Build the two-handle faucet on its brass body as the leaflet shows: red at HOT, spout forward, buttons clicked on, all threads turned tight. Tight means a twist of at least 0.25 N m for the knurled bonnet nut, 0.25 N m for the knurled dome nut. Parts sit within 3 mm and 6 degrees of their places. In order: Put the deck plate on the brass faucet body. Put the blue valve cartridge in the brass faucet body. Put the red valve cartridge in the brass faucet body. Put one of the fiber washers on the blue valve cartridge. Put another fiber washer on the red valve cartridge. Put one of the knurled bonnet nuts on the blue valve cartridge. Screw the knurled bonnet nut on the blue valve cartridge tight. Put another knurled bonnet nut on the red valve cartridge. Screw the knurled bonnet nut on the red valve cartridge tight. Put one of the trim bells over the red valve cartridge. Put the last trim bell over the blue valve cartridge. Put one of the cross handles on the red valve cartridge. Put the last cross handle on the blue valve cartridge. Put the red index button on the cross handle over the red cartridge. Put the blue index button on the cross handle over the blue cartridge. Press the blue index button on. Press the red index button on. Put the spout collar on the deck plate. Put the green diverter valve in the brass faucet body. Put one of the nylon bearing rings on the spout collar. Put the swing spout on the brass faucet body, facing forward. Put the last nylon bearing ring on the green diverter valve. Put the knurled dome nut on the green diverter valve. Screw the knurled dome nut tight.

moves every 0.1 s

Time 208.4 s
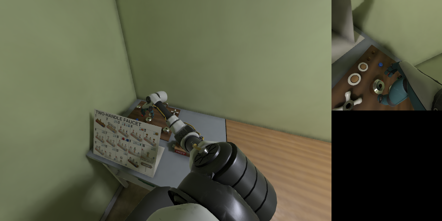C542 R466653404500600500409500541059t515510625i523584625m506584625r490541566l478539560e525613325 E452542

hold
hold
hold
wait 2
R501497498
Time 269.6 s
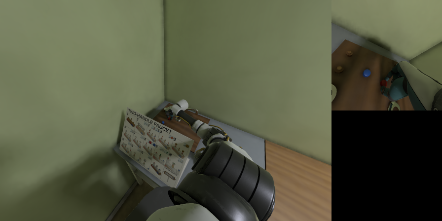C542 R507667411500600500440500580006t515532624i515563625m506543572r490541564l479539558e557610319 E452542

R498489497500499500500i501491498m500500497r500500497
R495478494500497500500m500500497r500500497l501500498
R485468485500491500500t501509498m500500497r500500497l500500498
R474462474500483500500t501510497i502490497m500500497r500500497l500500498
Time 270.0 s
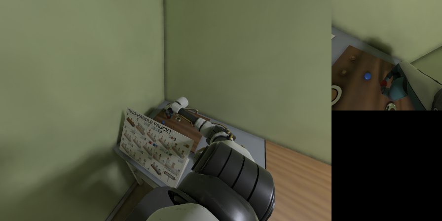C542 R504659408500600501434499576006t515532624i515562625m507544569r490540561l479540555e561606320 E452542

R467462467500478500500m500500497l500500498
R463463463500475500500m500500497r500501497l500501498
R462468462499474500500i501490497m500500497l500501498
R463474464499475500500
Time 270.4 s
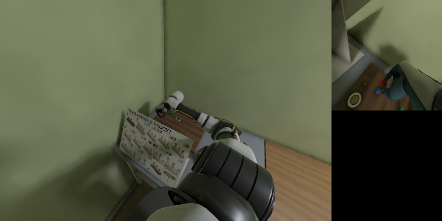C542 R489644393500600501412500548006t515532624i516562625m507544565r490541558l479541552e564601323 E452542

R471486473500481500500m500501498r499501499l500501499
R481495482500487500500
R491499491
R497499497r500501499l500500499
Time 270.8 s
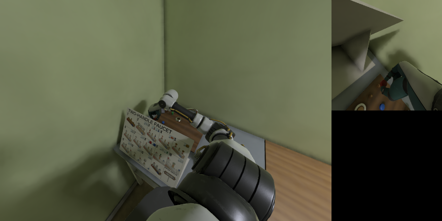C542 R481641385500600501404500529006t515532624i515562625m507545563r490542557l478542551e560605323 E452542

hold
hold
hold
B496500493
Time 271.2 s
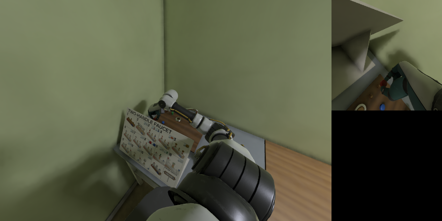C542 R480641384500600501404500529007t515532624i515562625m507545563r490543556l478542551e559605322 E452542

R499499499500499500500 B489500481
B482501467
R504496496 B475502454
B469502444
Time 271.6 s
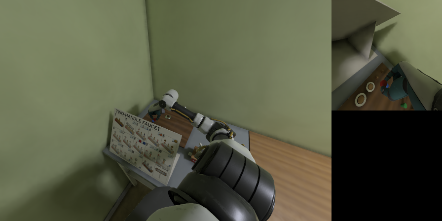C543 R481641384500600501404500528007t515532624i515562625m507545563r490543556l478542551e558604324 E452542

B464502436
B462503430
B461504427
B460504427
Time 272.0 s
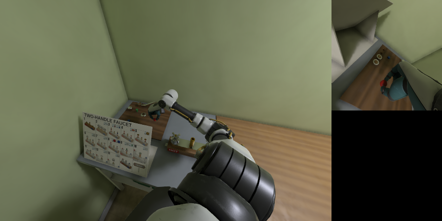C542 R480641384500600501404500528007t515532624i515562625m507545563r490543556l478542551e554605325 E452542

B461504430
B465503436
B469502443
B475502453
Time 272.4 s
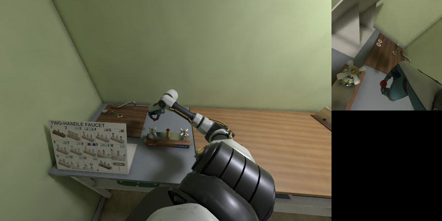C542 R480641385500600501404499528007t515532624i515562625m507545563r490543556l478542551e555605325 E452542

B481501464
B488501478
B495500491
R497500501
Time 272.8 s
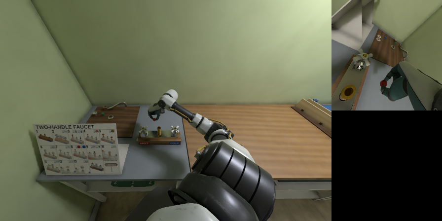C542 R480641385500600501404499528007t515532624i515562625m507545563r490543556l478542551e558605324 E452542

hold
hold
hold
hold
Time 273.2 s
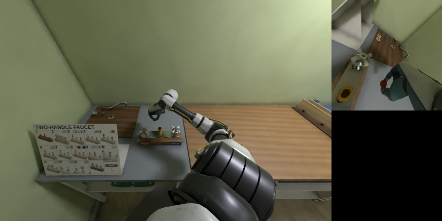C542 R481641384500600501404500528007t515532624i515562625m507545563r490543556l478542551e559605322 E452542

hold
hold
hold
R495492494500499500500
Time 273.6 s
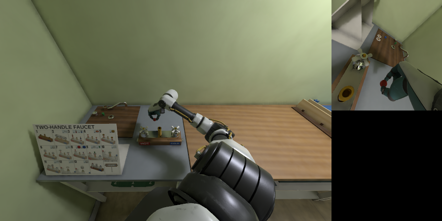C542 R480641384500600501404500528007t515532624i515562625m507545563r490543556l478542551e559605323 E452542

R490485486500497500500
R482481473500493500500
R475481463500491500500
R472484459500490500500
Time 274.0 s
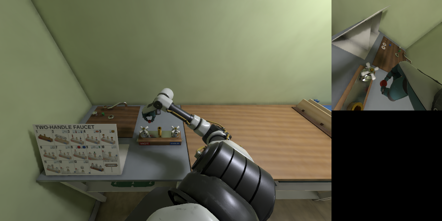C542 R472634372500600501402500517007t515532624i515562625m507545563r490543556l478542551e556607322 E452542

R473489462499491500500
R480497473499493500500
R488503484499496500500
R495503493
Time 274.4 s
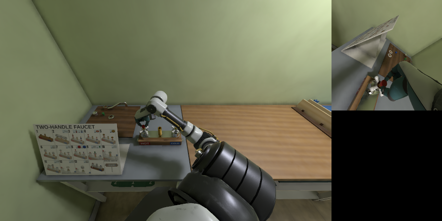C542 R465633362500600500400500509007t515532624i515562625m507545563r490543556l478542551e547616318 E452542

hold
R500499499
hold
hold
R499500499
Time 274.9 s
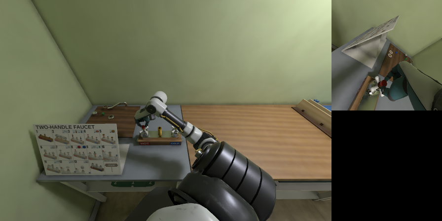C542 R465633362500600500400500509007t515532624i515562625m507545563r490543556l478542551e547616317 E452542

R499502500501499499500
R500503500
R500503499
R500504499
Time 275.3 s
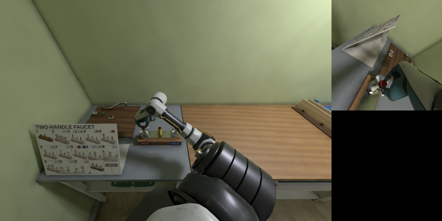C542 R465635362501600500400501508007t515532624i515562625m507545563r490543556l478542551e546617317 E452542

R499504499
R499502499
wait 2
Rt501508498i501493498
Rt500503499i500497499
Rt500499500i500501500
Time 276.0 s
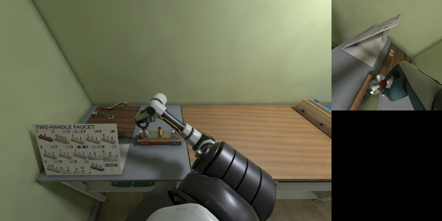C542 R465637362501600500400501508007t515531624i515563625m507545563r490543556l478542551e546618316 E452542

Rt500497500i500503500
Rt500496500i500504500
hold
Rm500499503r500499502l500499502
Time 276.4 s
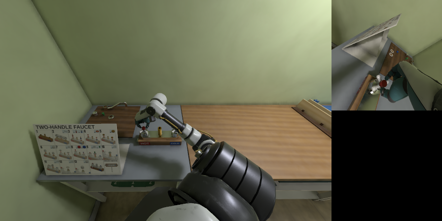C542 R465637362501600500400500508013t515527624i515567625m507545563r490543556l478542551e546618316 E452542

Rt500499500m500499507r500499504l500499503
Rt500499500m500498507r500497505l501498506
Rm500500505r500499506l501500504
Rm499501504r500500504l500500502
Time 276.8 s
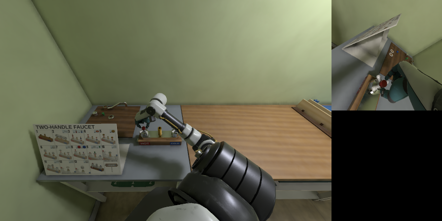C542 R465637362501600500400500508014t515527624i515567625m507543570r490540562l478540556e546618316 E452542

Rm499501503r500501503l500500502
Rm500500502r500500502
R500497499m500500502r500500502
R500489499500501500500l501500502
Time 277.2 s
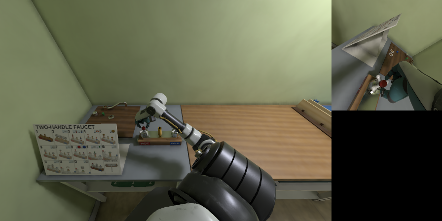C542 R465636362501600500400501508014t515527624i515568625m506543573r490541565l478540558e546618316 E452542

R502481502500502500500t500497500i500502500r500500501
R511482514500506500500
R521488527500512500500l500499501
R530497539500517500500
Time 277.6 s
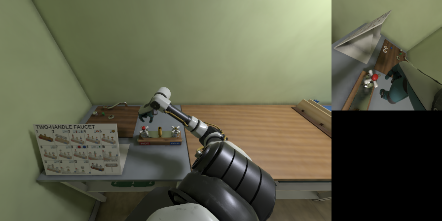C542 R471630371501600500402500521018t515524624i515569625m506544574r490541566l479539560e553610322 E452542

R535505545500520500500
R534514544500520500500
R529519539501517500500
R519520525501511500500
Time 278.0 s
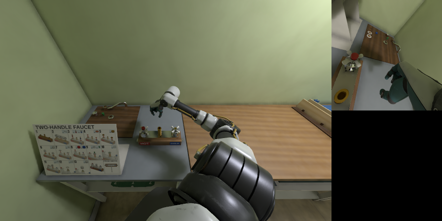C542 R485637389500600500411500546018t515524624i515569625m506544574r490540566l478539560e563600324 E452542

R509518512501506500500
R503511503
hold
hold
R499498499
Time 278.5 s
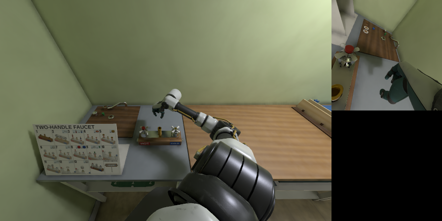C542 R487641391500600500413500549018t515524624i515569625m506544574r490540566l478539560e564601323 E452542

B501500501
B505501510
B513502526
B522503543
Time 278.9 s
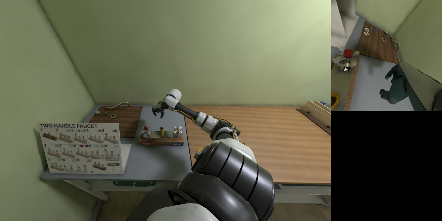C542 R486641391500600501413500549018t515524624i515569625m506544574r490540566l478539560e560601325 E452542

B529504555
B532505561
B532505560
B528504554
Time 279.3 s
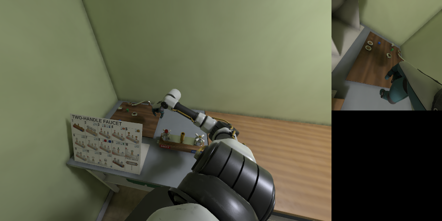C542 R486642390500600500413500549018t515524624i515569625m506544574r490540566l478539560e563602321 E452542

B520503541
B511502524
B505500511
B508498515
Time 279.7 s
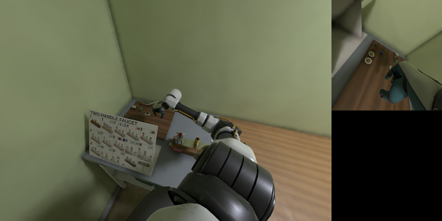C542 R488641390501600500413500549018t515524624i515569625m506544574r490540566l478539560e566600322 E452542

B518497532
B527496549
B533495558
B534495560
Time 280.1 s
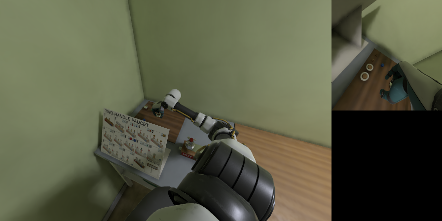C542 R486641392500600500413500549018t515524624i515569625m506544574r490540566l478539560e561603323 E452542

B533495557
B526496546
B517498531
B506500513
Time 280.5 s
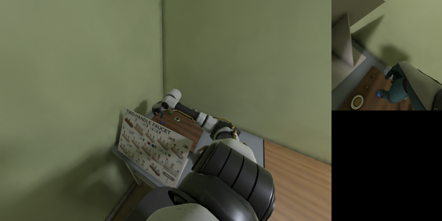C543 R487642389501600500413501549018t515524624i515569625m506544574r490540566l478539560e566601320 E452542

hold
hold
hold
hold
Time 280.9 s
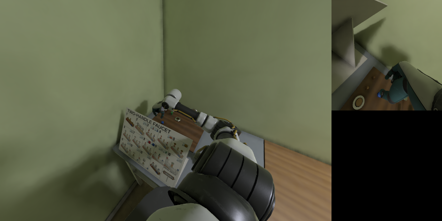C542 R487641391500600501413500549018t515524624i515569625m506544574r490540566l478539560e563601324 E452542

hold
hold
hold
hold
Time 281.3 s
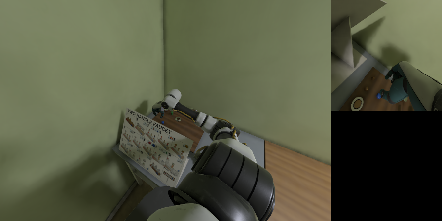C542 R487641391500600500413500549018t515524624i515569625m506544574r490540566l478539560e564601322 E452542

hold
R505504505500503500500
R510512513500506500500
R514523519500509500500
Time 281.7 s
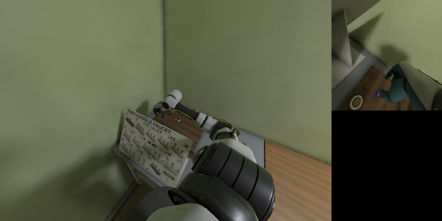C542 R489644394500600500415500553018t515524624i515569625m506544574r490540566l478539560e563602322 E452542

R515531520500510500500
R510529513500507500500
R505521506
R502509502501501500500
